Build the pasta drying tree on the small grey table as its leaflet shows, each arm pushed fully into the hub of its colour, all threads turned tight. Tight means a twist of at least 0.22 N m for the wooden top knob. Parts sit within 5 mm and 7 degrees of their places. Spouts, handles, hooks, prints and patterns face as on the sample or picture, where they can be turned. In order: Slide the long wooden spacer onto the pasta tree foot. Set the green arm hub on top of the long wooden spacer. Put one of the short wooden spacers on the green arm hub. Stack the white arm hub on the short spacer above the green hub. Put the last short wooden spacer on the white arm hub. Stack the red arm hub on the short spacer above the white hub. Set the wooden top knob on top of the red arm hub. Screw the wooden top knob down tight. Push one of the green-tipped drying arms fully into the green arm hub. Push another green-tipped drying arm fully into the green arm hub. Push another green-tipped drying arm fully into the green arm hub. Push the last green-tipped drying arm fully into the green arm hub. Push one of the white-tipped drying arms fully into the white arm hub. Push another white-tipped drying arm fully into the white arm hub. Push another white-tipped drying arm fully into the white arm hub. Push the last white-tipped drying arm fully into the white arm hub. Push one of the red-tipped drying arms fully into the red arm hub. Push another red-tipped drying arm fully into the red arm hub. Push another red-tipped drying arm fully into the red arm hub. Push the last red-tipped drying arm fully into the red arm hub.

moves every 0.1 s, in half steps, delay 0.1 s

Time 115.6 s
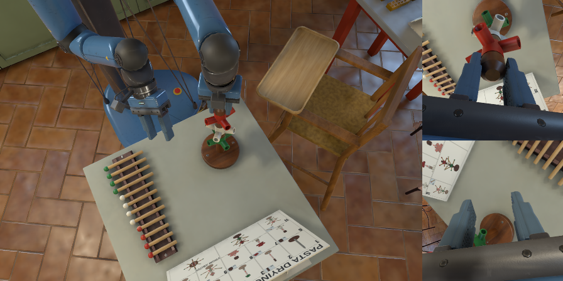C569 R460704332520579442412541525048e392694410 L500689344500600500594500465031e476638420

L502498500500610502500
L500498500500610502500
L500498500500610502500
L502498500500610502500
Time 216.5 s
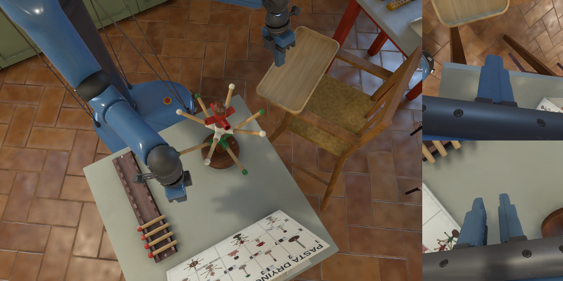C569 R472740299507599487478514597020e414691366 L550725404519595477556470423000e472681461

hold
hold
hold
hold
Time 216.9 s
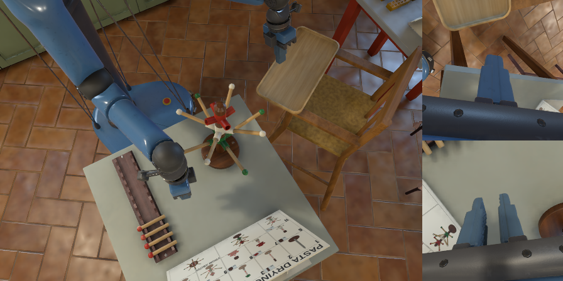C569 R473739302507599486478515596020e415691367 L551725408519595476556470423000e472681462

hold
hold
hold
hold
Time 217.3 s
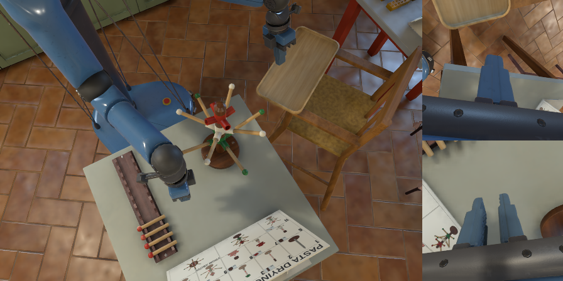C569 R473740300507599487478514596020e414691367 L551725406519595477556470423000e472681461

hold
R490502492502498500500
R478508479504494499500
R463514462508490498500
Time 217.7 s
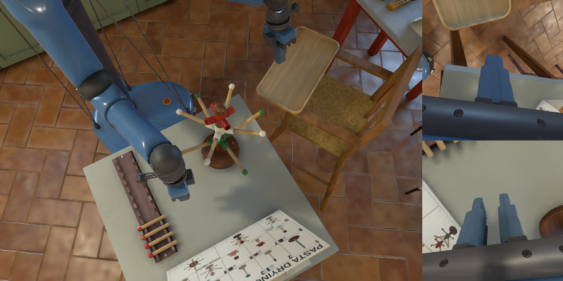C569 R471740299508599488476513596020e414691366 L551725407519595476556470423000e472681461

R450520451511486495500
R440524443513482495500
R435526440513482495500
R436532442513482495500
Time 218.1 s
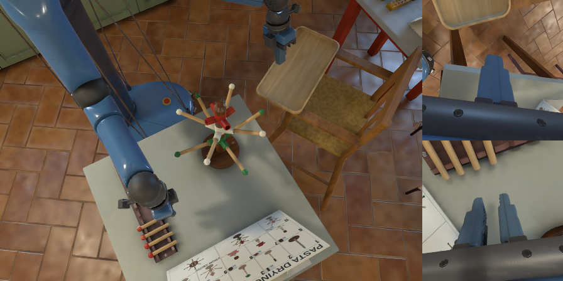C569 R458745287512599499464505593020e413689358 L551725406519595476556470423000e472681461

R443536446511484495500
R457538460507488496500
R470538473505492497500
R484530486
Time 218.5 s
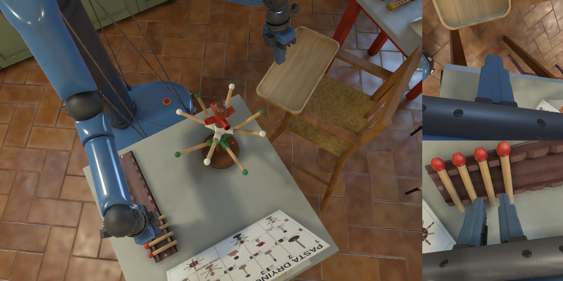C569 R448754278516598508455500589020e412686348 L551725406519595477556470423000e472681461

R495520495500498500500
R500510500
R500502500
hold
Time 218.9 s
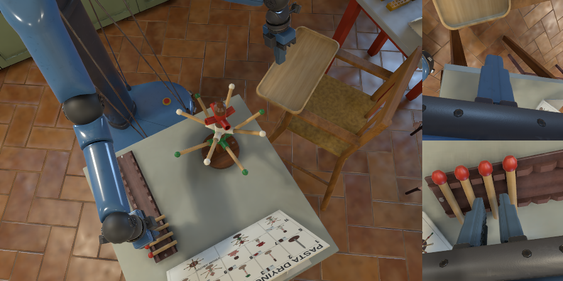C569 R447757277516598508455500589020e412685347 L551725406519595477556470423000e472681461

hold
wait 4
R500508498
R497518497
R498526499
